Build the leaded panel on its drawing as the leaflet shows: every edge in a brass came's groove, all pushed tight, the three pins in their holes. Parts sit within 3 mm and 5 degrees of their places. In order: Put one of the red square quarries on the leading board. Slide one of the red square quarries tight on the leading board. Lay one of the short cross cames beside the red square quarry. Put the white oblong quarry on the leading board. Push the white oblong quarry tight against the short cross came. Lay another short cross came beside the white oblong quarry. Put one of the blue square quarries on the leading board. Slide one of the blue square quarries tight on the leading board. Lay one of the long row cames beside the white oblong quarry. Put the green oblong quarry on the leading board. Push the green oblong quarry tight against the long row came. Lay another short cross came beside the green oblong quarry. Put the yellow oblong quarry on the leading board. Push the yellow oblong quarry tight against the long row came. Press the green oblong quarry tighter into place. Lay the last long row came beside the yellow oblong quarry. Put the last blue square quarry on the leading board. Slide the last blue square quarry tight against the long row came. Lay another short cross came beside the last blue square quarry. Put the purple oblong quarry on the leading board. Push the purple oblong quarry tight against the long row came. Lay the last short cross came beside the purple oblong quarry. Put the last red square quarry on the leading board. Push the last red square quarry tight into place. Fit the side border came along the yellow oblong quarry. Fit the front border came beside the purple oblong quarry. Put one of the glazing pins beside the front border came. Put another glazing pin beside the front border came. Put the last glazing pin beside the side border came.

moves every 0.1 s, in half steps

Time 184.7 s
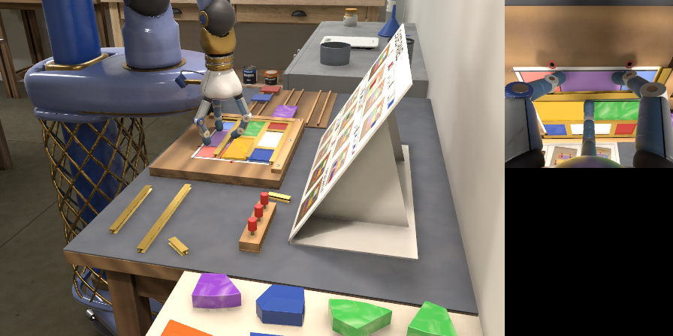C526 R481598499501600501571499571062t500454645i540524646m478513643e462459518

Ri509504502m450529500
Rm449530498
R513516497498500501500i507502502m447530497
R516512497497500497500t500501500i504501501m463521502
R519506494498500494500t500505499i495496499m485509503
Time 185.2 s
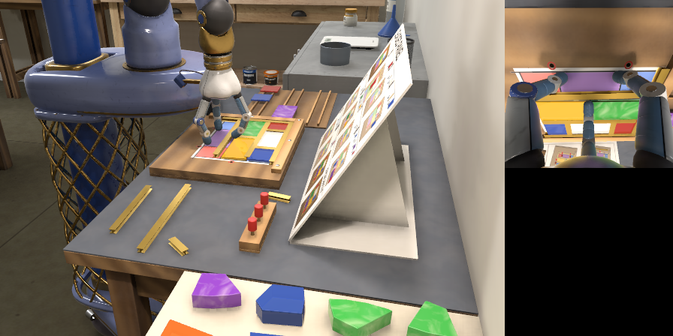C526 R481597499502600500571498571064t500456647i542524647m476513643e461458518

R520502493496500493500t500501500i497498500m478513504
R517498496496500493500t500499500m475515504
R512496498498500494500i499500500m471517505
R506496498498500494500t500499500m478513502
R504492499498500494500
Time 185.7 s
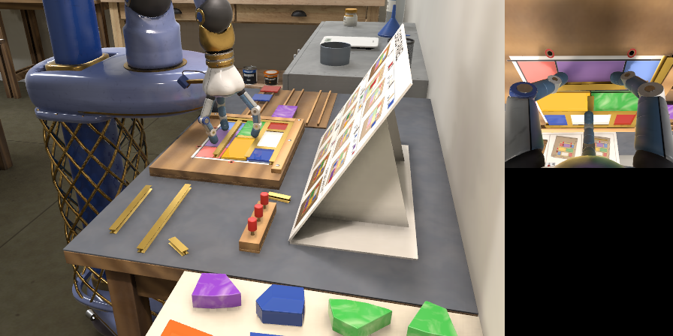C526 R484596498509600498571495571082t500456646i538522647m448530647e458457518

R503488500498500494500m507496500
R503490500499500493500m513492500
R503492497499500493500m513492500
hold
R500504500m504498500
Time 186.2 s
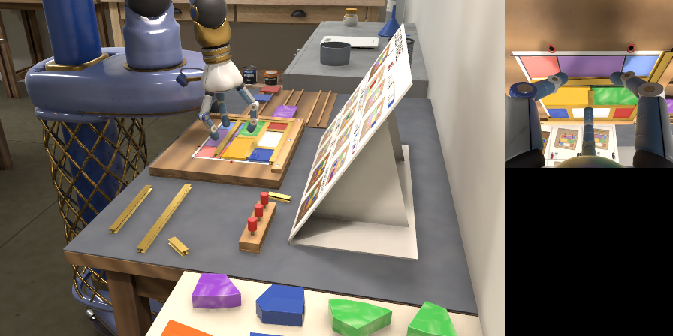C526 R485594497514599496570493571073t500456646i538522647m460522647e454456518

R498512501
R504512499
R516506497
R520502496
R519500494
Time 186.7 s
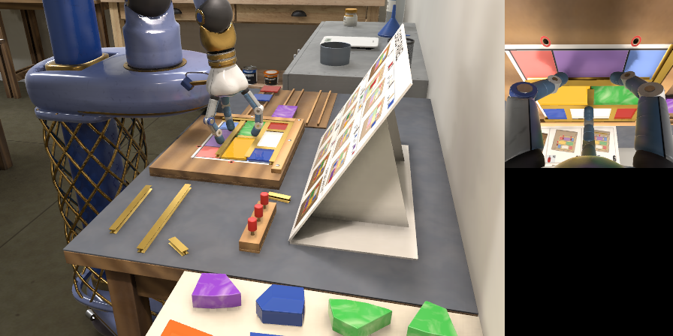C526 R488596497513599496570493571072t500456646i538522647m462522647e457458517

R515500496
R513500497
R509500498
Ri499500500
R500502500
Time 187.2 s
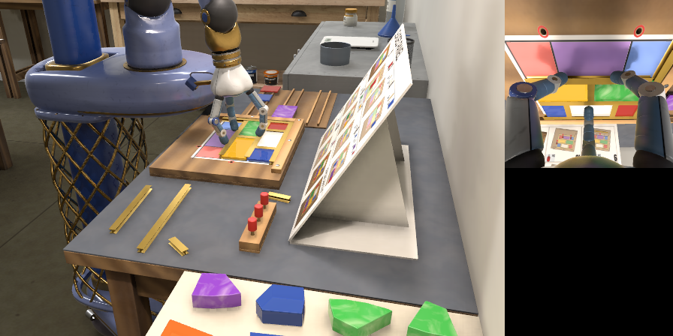C526 R490596496513599496570493571072t500456646i539521647m462522647e458458517

R491502502
R487500503i498501500
hold
hold
hold
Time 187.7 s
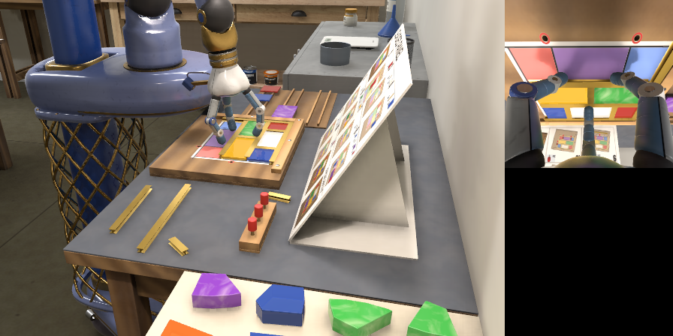C526 R488596497514599496570493571072t500456646i538523647m462522647e457458517

R500484500502500506500i500499500
R497468500503500510500
R498462501502498509500
R498466501501500507500
R499480498
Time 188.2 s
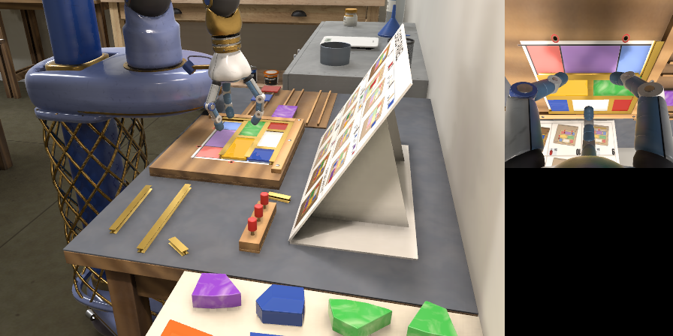C526 R488588497507600498571497571071t500456646i538522647m462522647e456454524

hold
hold
hold
hold
B498497500
B494491500
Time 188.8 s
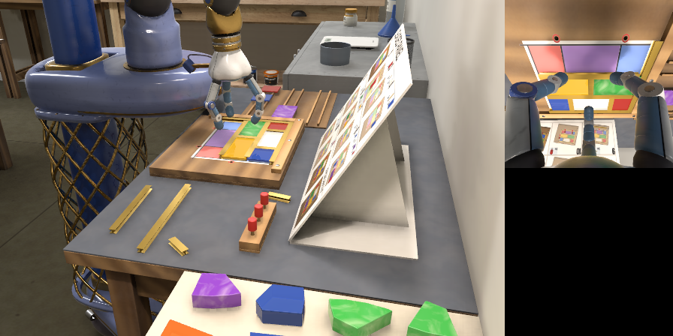C526 R487588497507600498571497571071t500456646i538522647m462522647e455454524

B489484500
B485478500
B482473500
R500500500 B479469500
B476466501
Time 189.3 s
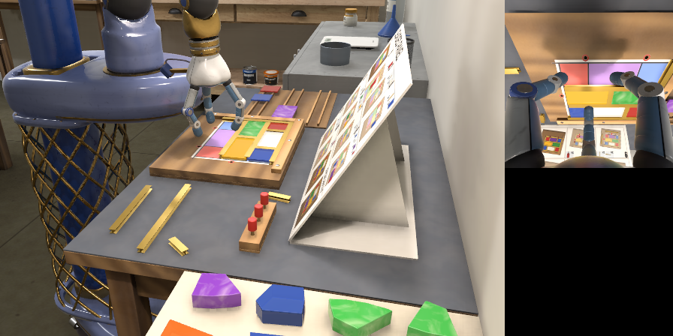C526 R476588486507600498571497571071t500456646i538522647m462522647e443454514

B475464501
B475463500
B475463500
B477466500
B479469500
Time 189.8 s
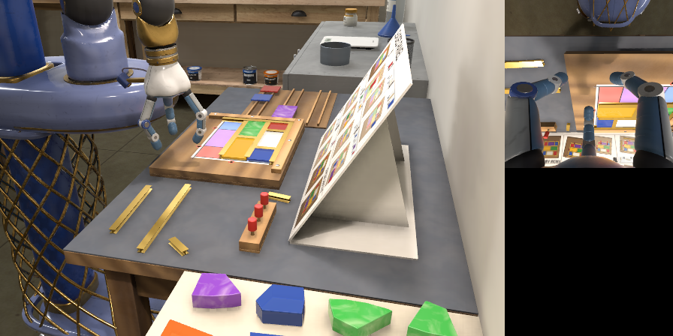C526 R457588471507600498570496571071t500456646i538522647m462522647e425454499

B482473500
B485478500
B489485500
B494491500
hold
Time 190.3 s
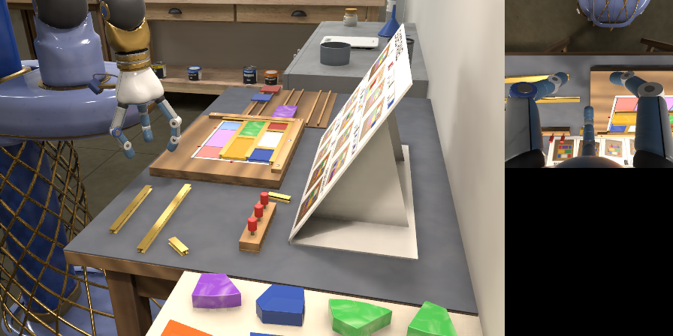C526 R448588463507600498570496571071t500456646i538522647m462522647e415454490

hold
hold
hold
hold
hold
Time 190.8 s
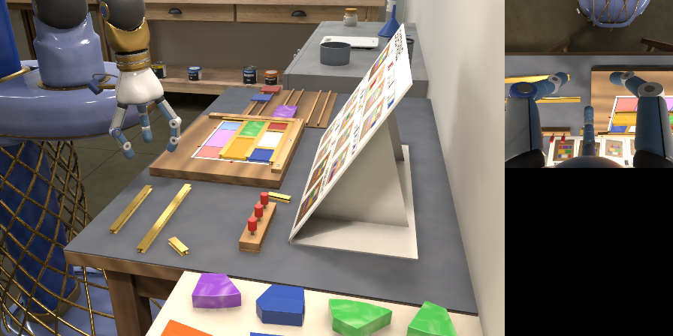C526 R448588462507600498570497571071t500456646i538522647m462522647e415454490

R511500519500504500500t500501499i499500499m501500499
R522500542500510500500
R539500567500518503500
R549502589500524503500m500500499
R556502600501526502500
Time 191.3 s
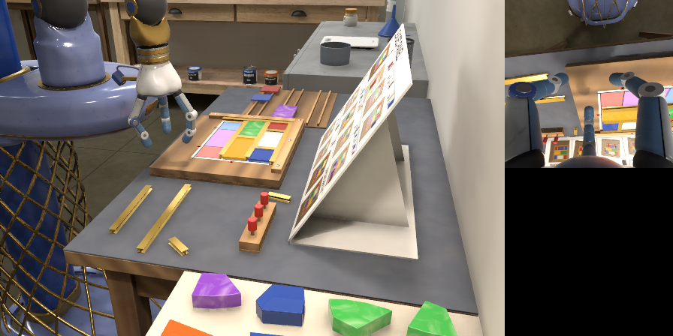C526 R456588476505600497579498561069t500457645i537522646m463522646e422453498

R557500601501526502500
R558500603501528502500
R560502604503528500500
R558502603503526500500
R558502603503526500500
